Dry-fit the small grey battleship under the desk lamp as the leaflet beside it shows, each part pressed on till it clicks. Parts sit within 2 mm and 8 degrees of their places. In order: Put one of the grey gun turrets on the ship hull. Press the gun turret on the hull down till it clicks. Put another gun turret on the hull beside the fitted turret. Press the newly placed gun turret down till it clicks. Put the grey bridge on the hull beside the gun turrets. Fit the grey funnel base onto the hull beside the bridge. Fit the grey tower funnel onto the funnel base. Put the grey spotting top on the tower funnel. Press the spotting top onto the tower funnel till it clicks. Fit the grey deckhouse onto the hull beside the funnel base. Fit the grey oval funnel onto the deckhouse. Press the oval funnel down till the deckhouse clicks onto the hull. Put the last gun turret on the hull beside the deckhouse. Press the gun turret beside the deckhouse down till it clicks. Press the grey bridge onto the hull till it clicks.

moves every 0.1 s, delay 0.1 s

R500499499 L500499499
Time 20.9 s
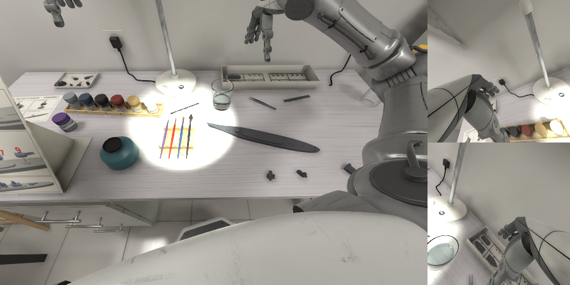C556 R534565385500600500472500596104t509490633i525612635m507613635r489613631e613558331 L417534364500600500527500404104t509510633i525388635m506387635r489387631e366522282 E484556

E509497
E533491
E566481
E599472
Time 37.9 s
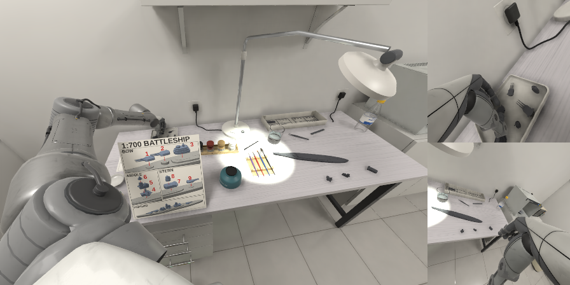C542 R639570299500600500557500582104t509490633i525612635m507613635r489613631e648563203 L419657449500600500475500403008t517466622i518432623m507453580r489457572e400564348 E534541

L500499499
L501500499
hold
hold
hold
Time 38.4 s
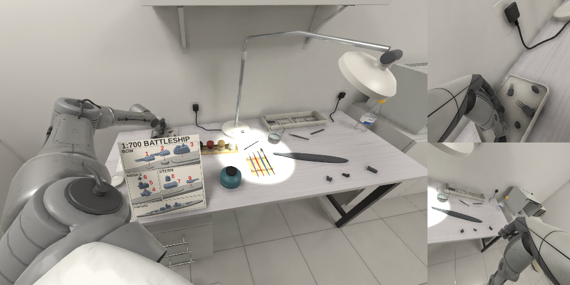C542 R639570299500600500557500582104t509490633i525612635m507613635r489613631e648563203 L419657449500600500475500403008t517466622i518432623m507453580r489457572e400565348 E534541

hold
Li499500501
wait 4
Li500499500
hold
L499498498
L499497499
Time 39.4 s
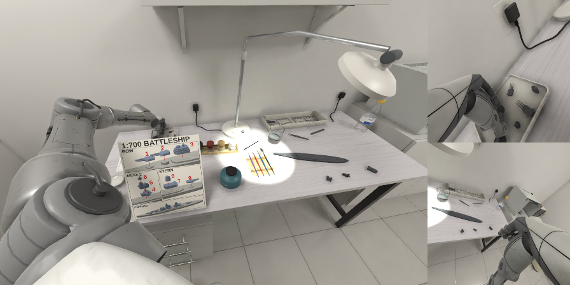C542 R639570299500600500557500582104t509490633i525612635m507613635r489613631e648563204 L419657449500600500475500403008t517466622i518432624m507453580r489457572e400565348 E534541

L499497499501499500500
hold
L500498498500500500500
hold
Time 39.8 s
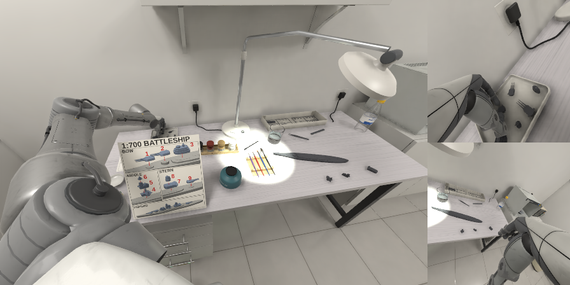C542 R639570299500600500557500582104t509490633i525612635m507613635r489613631e648563203 L419656449500600500476500403008t517466622i518432624m507453580r489457572e400564347 E534541

hold
Lt500499500i500502500
Lt501496500i501505500
hold
Lt501495500i501505500
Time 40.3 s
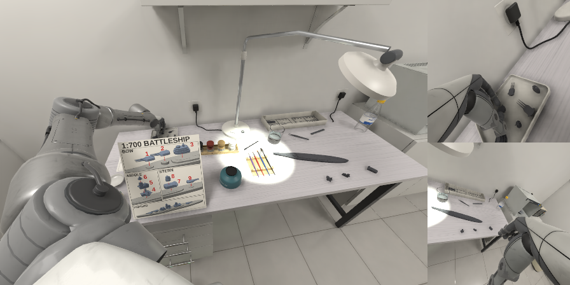C542 R639570299500600500557500582104t509490633i525612635m507613635r489613631e648563203 L418656449500600500476500403004t517464622i519434624m507453580r489457572e400564348 E534541

Lt501496500i500505500
Lt501496500i500505500
Lt500499500i500502499
Lt500497499i500503498m500500498r500500498
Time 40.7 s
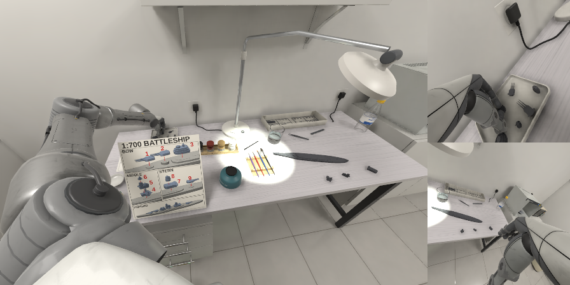C542 R639570299500600500557500582104t509490633i525612635m507613635r489613631e648563204 L418656449500600500476500403000t518461623i519438625m507453580r489457572e400564348 E534541

Lm500500497r500500497
Lt500495498i500504498m500500496r500500497
Lm500500497r500500497
Lm500500497r500499497
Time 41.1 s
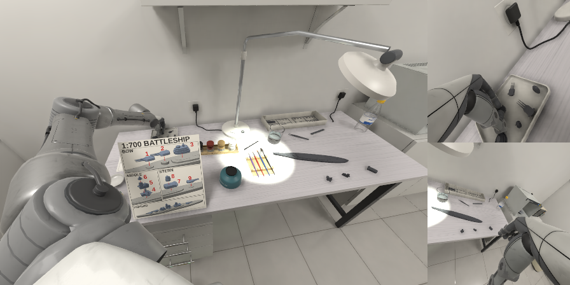C542 R639570299500600500557500582104t509490633i525612635m507613635r489613631e648563204 L418656449500600500476500403000t518461623i519438624m507453576r489456568e400564348 E534541

hold
hold
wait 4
L500494498
L500489498
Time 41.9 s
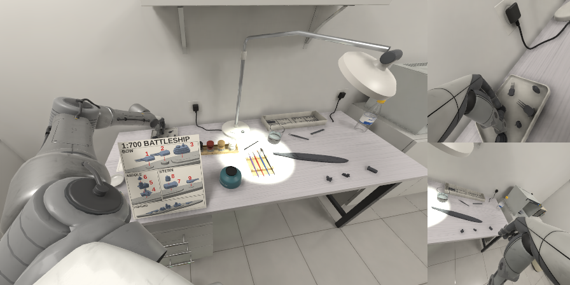C542 R639570299500600500557500582104t509490633i525612635m507613635r489613631e648563204 L418656449500600500476500403000t518461623i519438624m507453574r489456566e399564347 E534541

L500485499
L500484499m500500499
L501486499t500502501i500499501m500500506r500501505
L501491499t500498501i500503501
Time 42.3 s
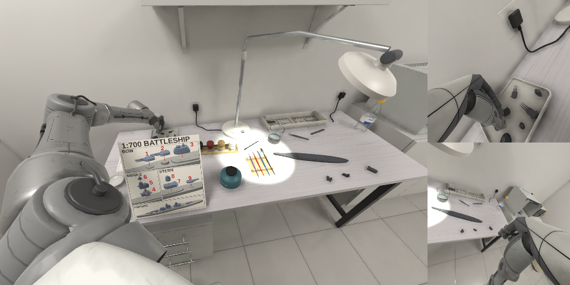C542 R639570299500600500557500582104t509490633i525612635m507613635r489613631e648563203 L418651449500600500476500403000t519457621i519441622m507453574r489456566e398560347 E534541

hold
Lt500497501i500504500
L498497499i500502500r500500501
L493494500t500502500i500498500
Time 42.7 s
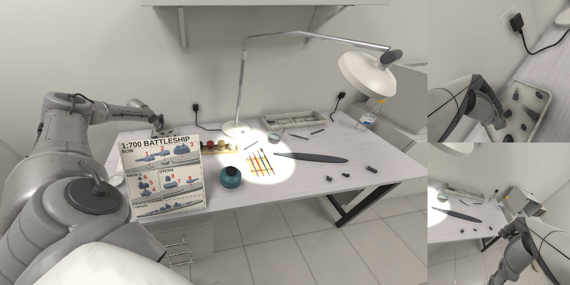C542 R639570299500600500557500582104t509490633i525612635m507613635r489613631e648563203 L418650449500600500476500403000t519456622i519443624m507453580r489457571e398560347 E534541

L488491502t499507500i499493500
L488491502t499510499i499490499
L491493501
L495495500
